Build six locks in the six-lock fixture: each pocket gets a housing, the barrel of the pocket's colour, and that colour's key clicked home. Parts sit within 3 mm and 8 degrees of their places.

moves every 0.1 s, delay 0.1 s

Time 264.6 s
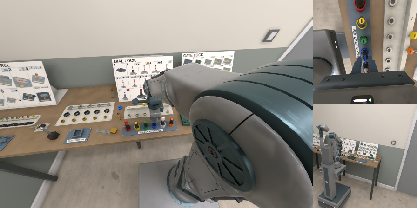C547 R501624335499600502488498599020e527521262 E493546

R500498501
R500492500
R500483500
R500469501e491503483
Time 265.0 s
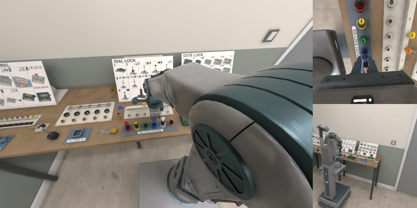C547 R501620335499600502488498599020e526521259 E493546

R500457504e491503483
R499455509e496502493
R499460516e502499507
R498474526e509497524
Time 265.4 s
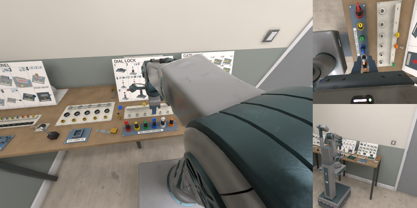C547 R501602339499600502488498599020e524522255 E493546

R496487534e516496539
R495496543
R494501548
R494510547
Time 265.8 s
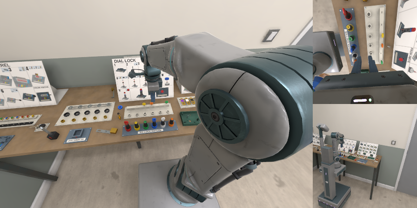C547 R499599356499600501488499599020e534521277 E493546

R494518542
R495528534
R497538527
R498545518
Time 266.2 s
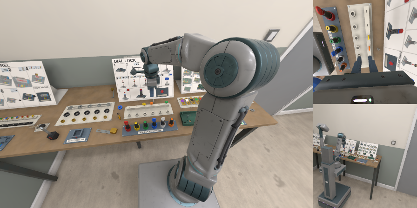C547 R497610372499600501488499599020e542526299 E493546

R498547510
R499540504
R500532501
R500522500
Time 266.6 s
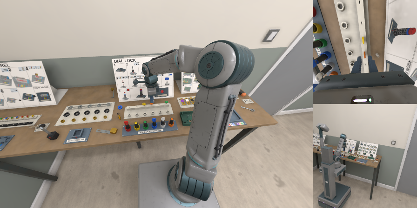C547 R496628374499600501488499599020e543530309 E493546

R500514500
R500507500
hold
R500500499
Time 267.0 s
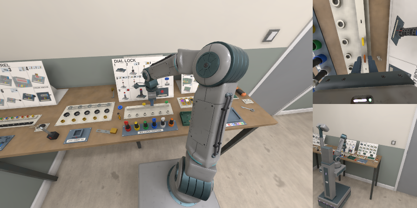C547 R496632374499600502488498599020e543531311 E493546

hold
hold
hold
R500500500500500500480
hold
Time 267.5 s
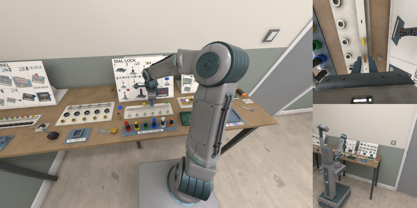C547 R496632374499600502488498599012e543531311 E493546

hold
hold
R500495500
R500487500
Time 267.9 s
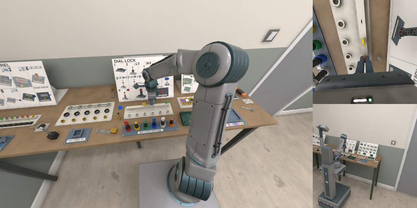C547 R496631374499600502488498599004e543531310 E493546

R501474499
R503460497
R507456492
R512464485
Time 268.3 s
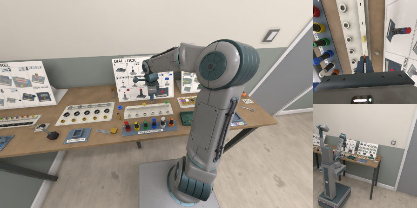C547 R498616373499600502488498599004e542527301 E493546

R519477477499500499500
R527490468
R532498461
R535500457
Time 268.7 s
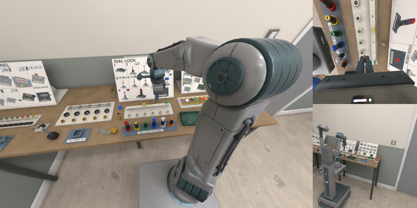C547 R509610360499600502488498599004e537521281 E493546

R535500458
R534500459e467502450
R530500465e472505461
R523500473
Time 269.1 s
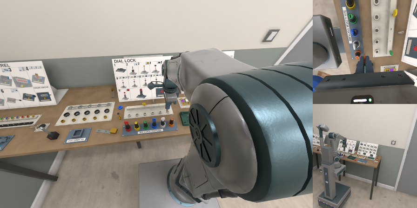C547 R523610343499600502488498599004e524522259 E493546

R515502483
R508506491
R503506497
R501503500499500500500
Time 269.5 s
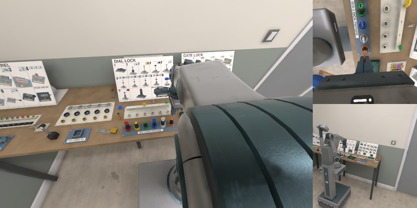C547 R527612338500600502488498599004e521523254 E493546

R500501500
hold
hold
hold
R501505501
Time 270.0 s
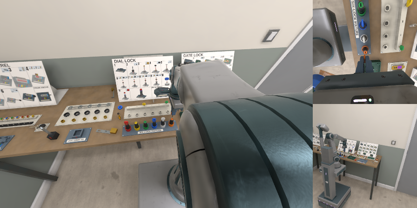C547 R527612338499600501488499599004e521523255 E493546

R501510502
R501512502
R500511501
R500508500
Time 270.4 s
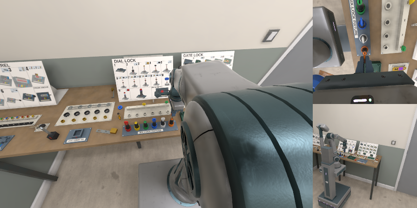C547 R527617338499600501488499599004e523522257 E493546

R500506500
R500505500
R500503500
R500501500
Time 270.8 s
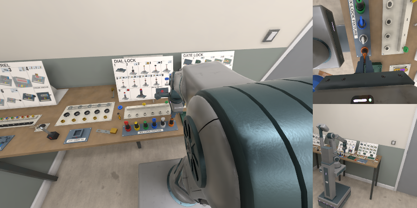C547 R527619338499600501488499599004e524522258 E493546

hold
hold
R500504500
R500508500
R500510500
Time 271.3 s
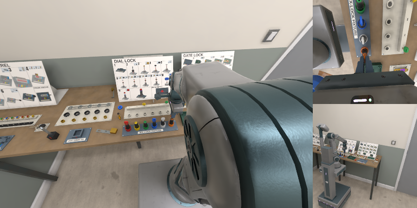C547 R527620338500600501488499599004e525522259 E493546

R500509500
R500508500
R500507500
R500505500
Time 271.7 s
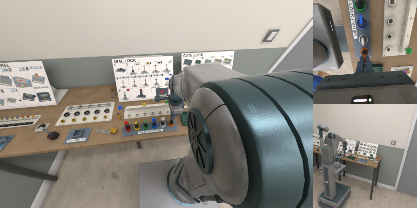C547 R527623338500600501488499599004e526521261 E493546

R500504500
hold
hold
R500497500
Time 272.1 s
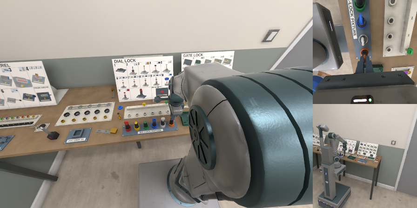C547 R527624338500600501488499599004e526521261 E493546

R500492500
R500492500
hold
hold
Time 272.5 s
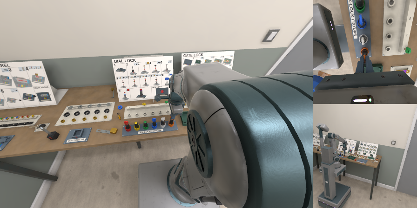C547 R527621338500600501488499599004e525522260 E493546

hold
R500503500
R500506500
R500506500
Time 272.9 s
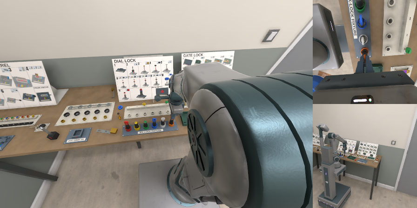C547 R527623338500600501488499599004e526521260 E493546

R500504500500500500516
R500502500
R500501500
hold
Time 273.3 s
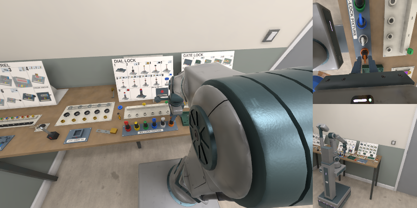C547 R527624338500600501488499599020e526521261 E493546

R500499500
R500493500
R500484500e491502490
R500472501e488503487
R500465504
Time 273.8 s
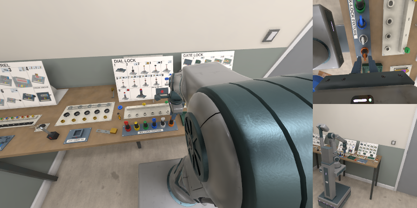C547 R527617338500600501488499599020e523522258 E493546

R499469508
R498479514
R497490525
R496497537
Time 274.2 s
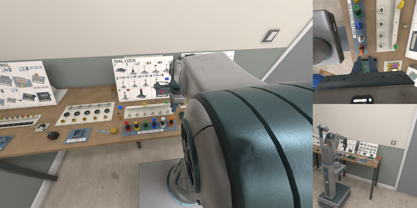C547 R526607345500600501488499599020e525521261 E493546

R495500545
R494500549
R493501547501500500500
R494503542
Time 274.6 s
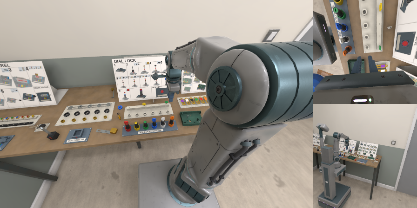C547 R524607365500600500488500599020e540522282 E493546

R496512533
R497523525
R498534517e515511530
R499540510
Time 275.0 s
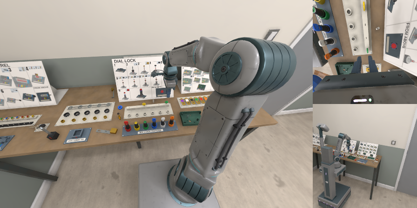C547 R522617376500600500488500599020e548526298 E493546

R500538505
R499530501
R500520500
R500513500
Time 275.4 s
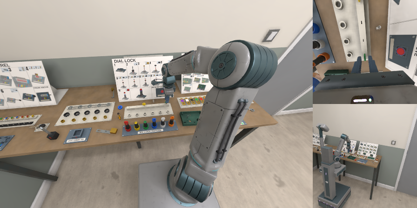C547 R522630378500600501488499599020e550529305 E493546

hold
R500502499
hold
hold
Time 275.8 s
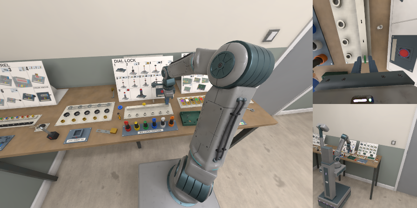C547 R522632377500600501488499599020e550529305 E493546

hold
R500500500500500500480
hold
hold
hold
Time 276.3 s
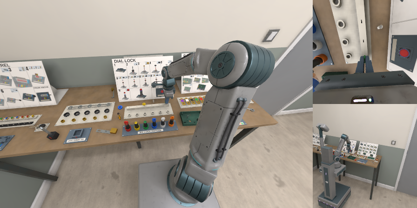C547 R522632377500600501488499599004e550529305 E493546

R500495500
R500488500
R499475499
R498461498
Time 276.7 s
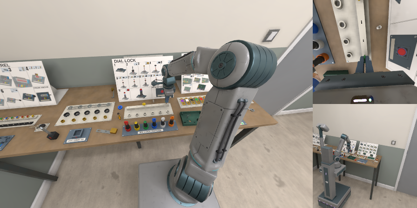C547 R522626377500600501488499599004e549528302 E493546

R495457493
R490464486
R483476477
R476489469
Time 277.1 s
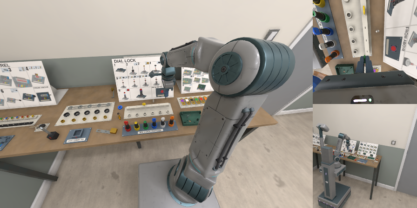C547 R518611372500600501488499599004e544524291 E493546

R472497462
R469500459
R468500457
R467500457
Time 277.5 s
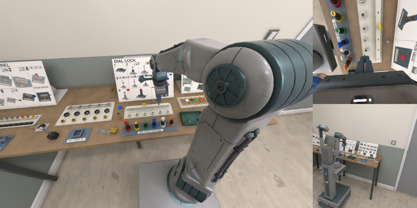C547 R505610354500600501488499599004e534521276 E493546

R468500458
R470500460
R474501466
R480500474e488502478
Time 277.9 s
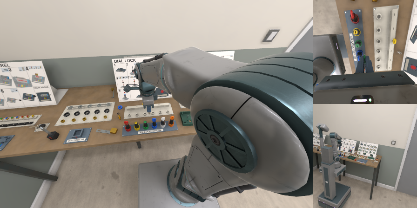C547 R492610338500600501488499599004e527521262 E493546

R488502484
R495506492
R499507498
R500503500
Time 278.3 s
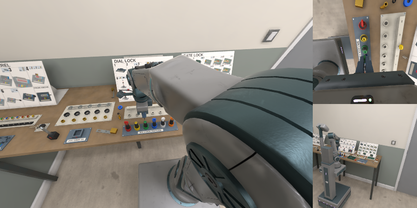C547 R488612333500600501488499599004e525522259 E493546

hold
hold
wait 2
R500505501
R500509501
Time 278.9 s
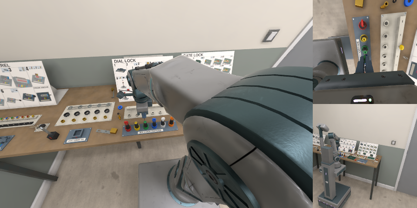C547 R488612333500600501488499599004e526522260 E493546

R500511501
R500511500
R500509500
R501507500
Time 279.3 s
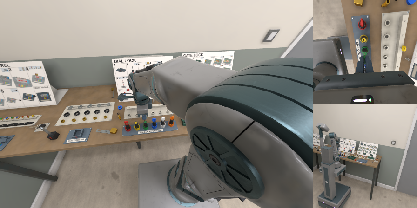C547 R488617333500600501488499599004e527521263 E493546

R500505500
R500503500
hold
hold
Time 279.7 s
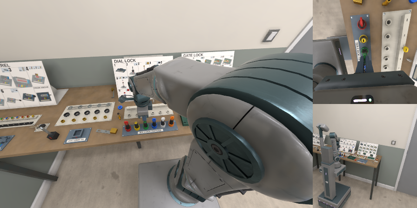C547 R488619333500600501488499599004e527521264 E493546

hold
hold
R500504500
R500508500
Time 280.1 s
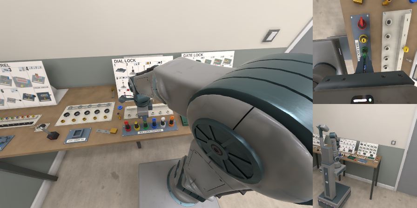C547 R488620333500600501488499599004e527521265 E493546

R500510501
R500509501
R500508500
R500507500
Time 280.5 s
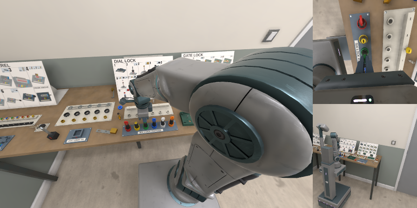C547 R488623333500600501488499599005e529521268 E493546

R500505500
R500504500
hold
hold
R500498500
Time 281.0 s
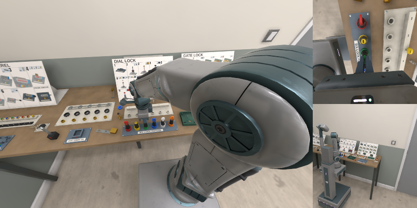C547 R488624333500600501488499599004e529521269 E493546

R500493500
R500492500
hold
hold
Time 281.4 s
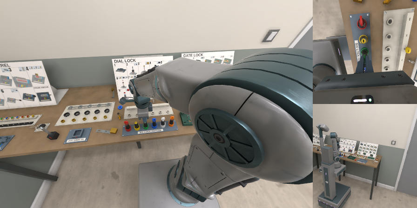C547 R488621333500600501488499599004e528521266 E493546

hold
R500503500
R500506500
R500506500
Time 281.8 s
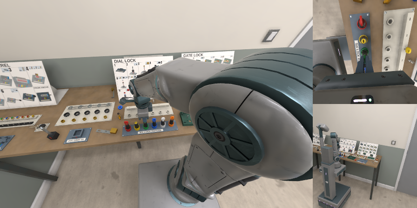C547 R488623333500600501488499599004e529521267 E493546

R500505500500500500516
hold
hold
hold
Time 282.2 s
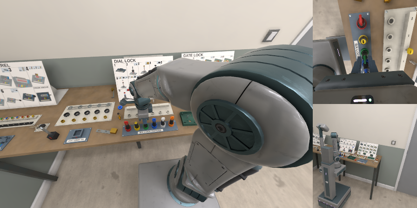C547 R488624333500600501488499599020e529521269 E493546

R500498500
R500492500
R500483500
R500469501
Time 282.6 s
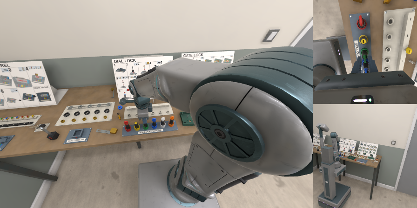C547 R488620333500600501488499599020e528521266 E493546

R500457504e489503475
R499455510e493502487
R498460516
R498473526
